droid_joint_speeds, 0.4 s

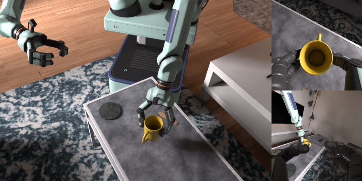R joints 24 42 -3 86 38 95 -88, 686 -241 766, 32 94 -14, 93 -27 25, 38, tips 0 -31 159, 15 29 160, -15 29 160. L joints -21 53 -24 102 134 1 -48, 728 155 519, 49 -7 -87, -14 -99 0, 67, tips 0 45 176, 15 -44 178, -15 -45 178. Torso joints 202. Camera 1311 224 1378, -65 -16 -74, -26 97 2

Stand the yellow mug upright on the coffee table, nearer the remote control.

[0.00, 0.00, 0.00, 0.00, 0.00, 0.00, 0.00, 0.75, 0.000, 0.000, 0.000, 0.000, 0.000, 0.000, 0.000, 0.000, 0.000, 0.36, 0.06, 0.13, -0.31, 0.00, -0.20, 0.15, 0.66, 0.000, 0.000, 0.000, 0.000, 0.000, 0.000, 0.000, 0.000, 0.000, 0.000]
